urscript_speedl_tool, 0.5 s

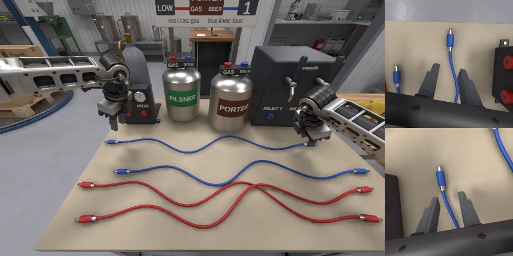R 437 382 365, 46 88 13, 3 13 -99, 32. L -274 332 394, -31 95 4, 21 3 98, 32. Base. Head 1 42. Camera 447, 0 67 75, 100 0 0

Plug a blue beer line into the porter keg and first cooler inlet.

speedl(in_tool([0.005, -0.039, 0.025, -0.24, 0.74, -0.09]), a=5) # right
rq_move(181) # right
speedl(in_tool([0.051, 0.001, 0.099, 0.07, 0.05, -0.33]), a=5) # left
rq_move(180) # left
set_base([0.000, 0.000, 0.000])
set_head([0.00, 0.00])
